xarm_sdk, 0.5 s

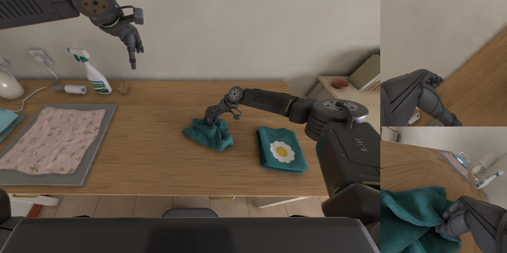R 546 -105 843, 0 0 -100, 3 100 0, 0, tips 12 30 105, 18 43 106, 2 41 107, -10 39 103, -24 40 92. L 558 167 1178, 0 0 -100, -100 0 0, 81, tips 13 10 103, 18 -89 104, 3 -90 105, -11 -90 102, -24 -88 86. Base. Head 0 54. Camera 127 0 1404, 58 0 -82, 0 -100 0
right.set_servo_cartesian([546.2, -104.8, 842.5, -179.9, -0.3, 178.5])
right.set_gripper_position(0)
right.move_thumb(11.7, 29.7, 105.1)
right.move_index(18.0, 42.9, 105.7)
right.move_middle(1.8, 41.2, 107.0)
right.move_ring(-10.5, 38.6, 102.7)
right.move_little(-23.6, 39.8, 92.0)
left.set_servo_cartesian([557.6, 166.9, 1177.8, 179.9, 0.0, -89.9])
left.set_gripper_position(850)
left.move_thumb(12.6, 10.3, 103.3)
left.move_index(17.7, -89.0, 104.3)
left.move_middle(3.4, -89.5, 105.2)
left.move_ring(-10.5, -90.1, 102.1)
left.move_little(-23.7, -87.9, 85.7)
base.move(0.0, 0.0, 0.0)
head.move(-0.1, 54.4)

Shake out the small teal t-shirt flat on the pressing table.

right.set_servo_cartesian([546.7, -103.0, 898.3, -179.9, -0.3, 175.7])
right.move_thumb(18.0, 67.9, 83.2)
right.move_index(15.1, 20.8, 94.1)
right.move_middle(5.2, 27.8, 99.2)
right.move_ring(-10.4, 38.8, 102.6)
right.move_little(-23.4, 40.1, 91.9)
left.set_servo_cartesian([557.7, 166.7, 1177.9, 179.9, 0.0, -89.9])
